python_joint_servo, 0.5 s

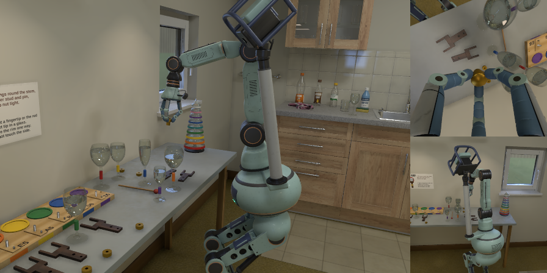R joints 8 -12 110 12 67 -28, 358 0 289, 9 16 -98, 95 28 14, 23, tips 0 -20 146, 18 10 145, -16 10 145. Torso joints 154. Base. Camera 244 1582 611, -4 -97 -24, -100 3 4
arm.servo_j([0.131, -0.202, 1.915, 0.216, 1.166, -0.497])
arm.gripper.move(0.023)
arm.move_thumb(0.000, -0.020, 0.146)
arm.move_index(0.018, 0.010, 0.145)
arm.move_middle(-0.016, 0.010, 0.145)
torso.move(0.154)
base.move(0.000, 0.000, 0.000)

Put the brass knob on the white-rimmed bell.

arm.servo_j([0.519, -0.179, 1.810, 0.284, 1.356, -0.956])
arm.gripper.move(0.009)
arm.move_thumb(0.000, -0.006, 0.139)
arm.move_index(0.001, -0.001, 0.136)
arm.move_middle(0.000, 0.001, 0.136)
